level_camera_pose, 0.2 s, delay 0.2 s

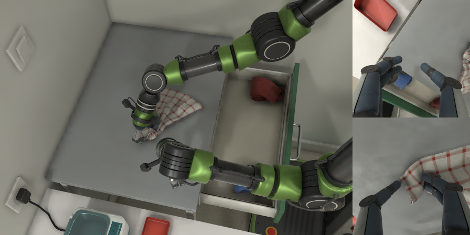R -176 1116 618, -7 100 2, 53 2 85, 44, tips 0 -30 145, 12 29 147, -12 33 146. L -82 1044 444, 0 100 0, -36 0 93, 38, tips 0 28 145, 12 -27 147, -12 -27 147. Base. Camera 1277, -6 85 52, 100 7 0
R456779405493600502553502585044t500500500i500500500m500500500 L480761361500600500464500593038t500500500i500500500m500500500 B500500500

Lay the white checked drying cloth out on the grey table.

R457771407493600502556502583043m500497501 Lt500500501
